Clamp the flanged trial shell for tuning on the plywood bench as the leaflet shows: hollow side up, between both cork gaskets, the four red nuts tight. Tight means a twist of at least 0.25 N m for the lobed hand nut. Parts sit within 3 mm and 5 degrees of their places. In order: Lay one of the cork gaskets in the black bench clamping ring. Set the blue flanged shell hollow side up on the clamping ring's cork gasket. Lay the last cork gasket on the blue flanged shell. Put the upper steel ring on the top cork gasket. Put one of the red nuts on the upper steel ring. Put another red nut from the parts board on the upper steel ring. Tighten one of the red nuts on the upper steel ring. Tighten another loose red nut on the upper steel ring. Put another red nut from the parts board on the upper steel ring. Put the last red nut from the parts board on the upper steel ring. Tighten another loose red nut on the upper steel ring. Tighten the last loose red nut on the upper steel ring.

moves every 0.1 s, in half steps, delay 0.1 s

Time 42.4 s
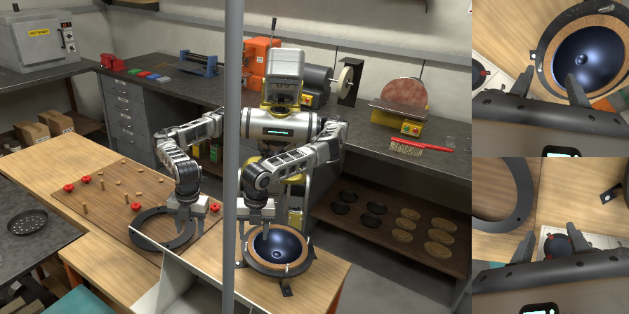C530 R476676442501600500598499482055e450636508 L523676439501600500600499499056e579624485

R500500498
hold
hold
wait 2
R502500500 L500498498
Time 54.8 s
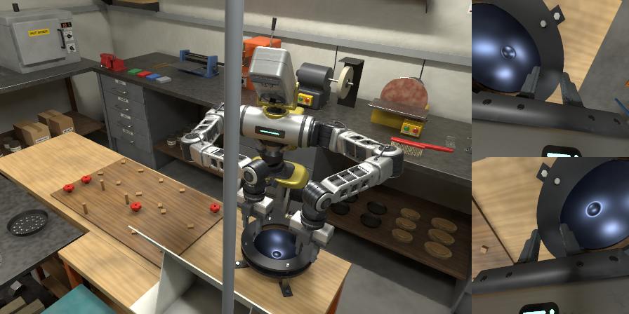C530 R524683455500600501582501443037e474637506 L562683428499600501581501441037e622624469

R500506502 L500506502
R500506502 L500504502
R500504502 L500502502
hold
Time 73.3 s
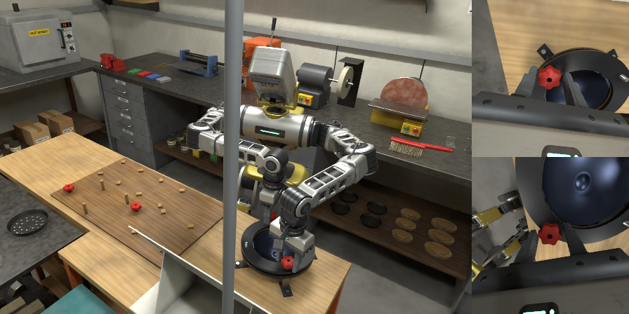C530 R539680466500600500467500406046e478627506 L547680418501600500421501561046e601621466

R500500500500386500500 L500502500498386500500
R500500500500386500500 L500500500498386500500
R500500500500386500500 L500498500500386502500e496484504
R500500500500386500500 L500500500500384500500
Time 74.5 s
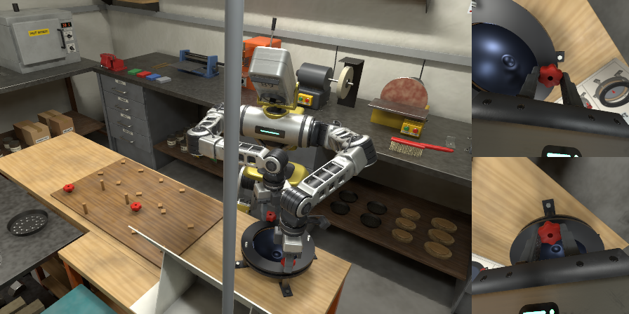C530 R539680466500600500597500524033e478631505 L547680418500600500493500400033e599616467

hold
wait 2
R500500500500550500500 L500500500500550500500
R500500500500598500500 L500500500500598500500
R500500500500612500500 L500500500500612500500
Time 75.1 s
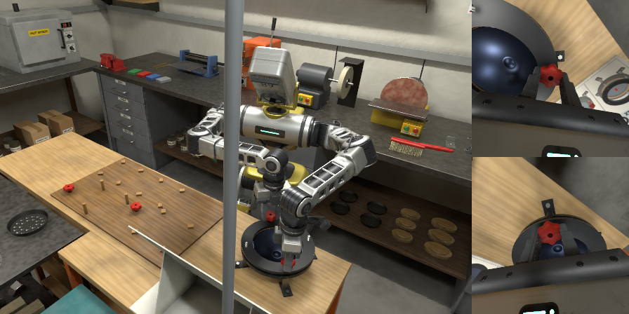C530 R539680466500600500600500509033e478631505 L547680418500600500478500403033e599617467

R500500500500614500500 L500500498500614500500
R502500500500614500500 L500500498500614500500
R502500500500614500500 L498500498500614500500e500506498
R502500500500614500500 L498500496500616500500
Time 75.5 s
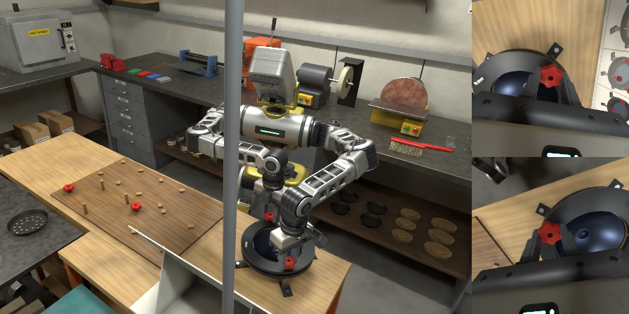C530 R538680466500600500571500430033e478630506 L547680418500600500411500454033e601619466

R502500500502614500500 L498500496500616500500
R504500498502616500500e504486502 L496500496500614500500
R504500498500616500500 L496500496500614500500
R504500498500614500500 L496500496500616500500
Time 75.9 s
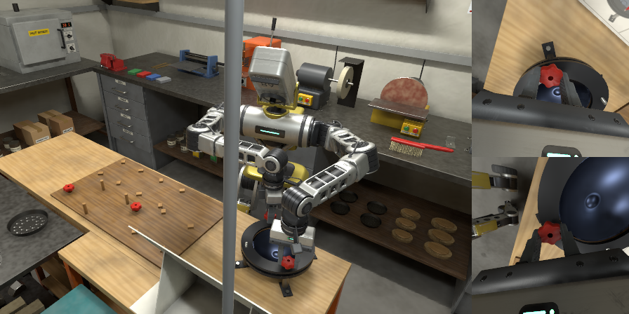C530 R538680466500600500492500400033e478628506 L547680418500600500407500538033e602621466

R504500498500614498500 L494500496500616500500
R504500496500614498500 L494500498500614500500
R504500496500614500500 L494500498500614500500e494502498
R502500496500614498500 L492500499500616500500
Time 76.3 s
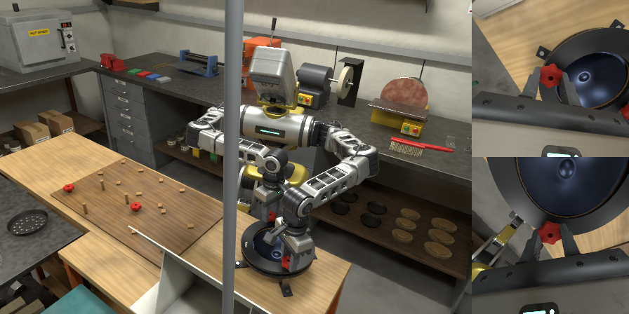C530 R538680467500600500419500442033e478626506 L548680418500600500469500595033e602623465

R502500496500616498500 L492500501500616500500
R502500494500616500500 L492500501500616500500
R502500494500614498500 L492500501500616498500
R500500494500614498500 L492500503500616500500
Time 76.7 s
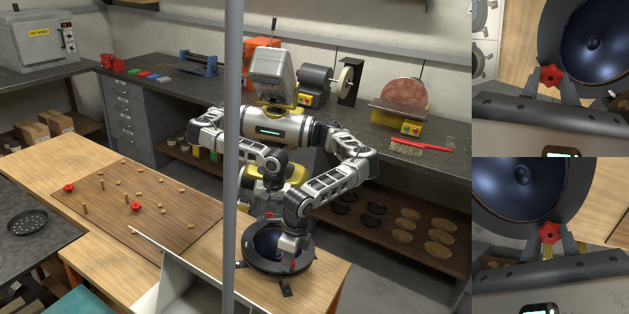C530 R539680467500600500403500525033e479623507 L548680418500600500553500585033e602625465

R500500494500616500500 L494500502500616500500
R500500496500616500500 L494500502500614498500
R500500496500616500500 L494500504500614498500e496498500
R498500496500614500500e506478506 L496500504500616500500
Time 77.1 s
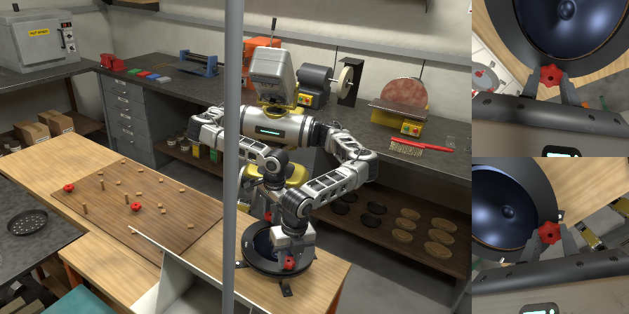C530 R539680466500600500457500590033e480620507 L547680418500600500599500514033e602626465

R498500496500606500500 L496500504500608498500
R498500498500568500500 L496500504500568498500
R498500498500524500515 L498500502500524498515
R498500498500504500513 L498500502500504498513
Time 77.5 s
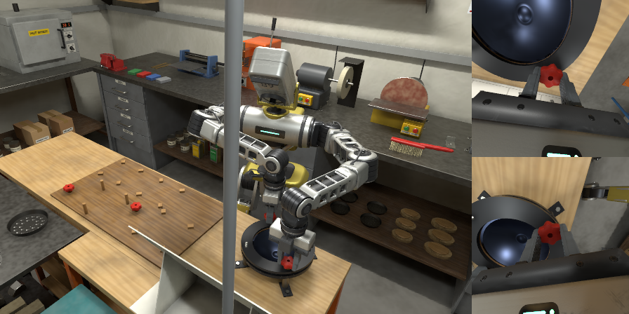C530 R539680466500600500527500596033e481617508 L547680418500600500583500445033e602627465

hold
hold
R500500500500490500500 L500500500500492500500
R500500500500450500500 L500500502500452500500
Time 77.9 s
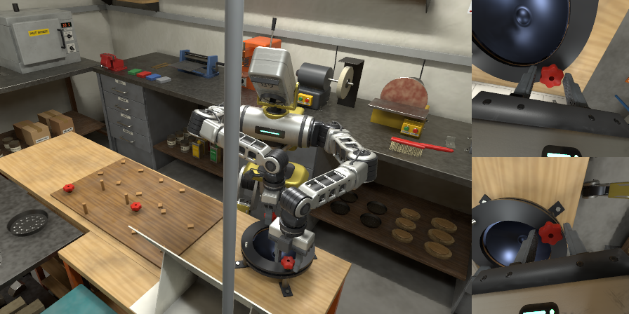C530 R539680466500600500529500596046e481617508 L547680418501600500582499443046e602627465

R500500500500408500500 L500500500500408500500
R500500500500390500500 L500500500500388500500
R500500500500388500500 L500500500498386502500
R500500500500386500500 L500500500498386502500
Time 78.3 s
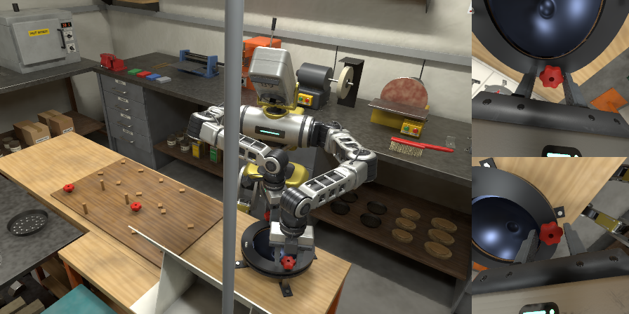C530 R539680466500600500471500596046e480619507 L547680418501600500600499498046e601626465

R500500500500386498500 L500500500500386500500e498490502
R498500498498386498500 L500500500500386500500
R500500500498386500500 L500500500500384500500
R502500500500386500500 L502500500500384500500
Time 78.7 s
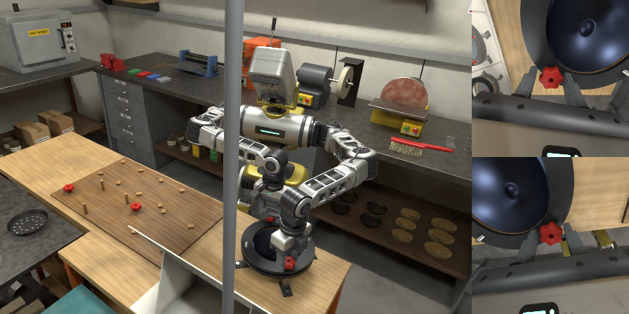C530 R539680466501600500408501540046e479623507 L547680418500600500566500575046e602625465

R502500500500384500500 L500500500500386500500
R498500500498384500500 L498500500498386500500e496488502
R500500500500386500500 L500500500498386500500
R500500500500386500500 L500498500500386502500
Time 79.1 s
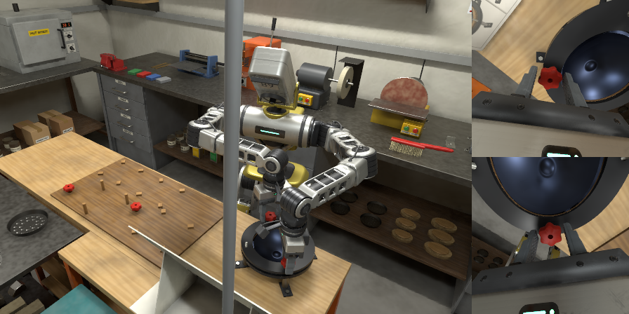C530 R539680466500600500411500455046e479625506 L547681418501600500485500599046e601623465

R500500500500386500500 L500500500500386502500
R500500500500386500500 L500500500500386500500
R500500500500386500500 L500500500500386500500
R500502500500386500500 L500500500498386500500e498484504
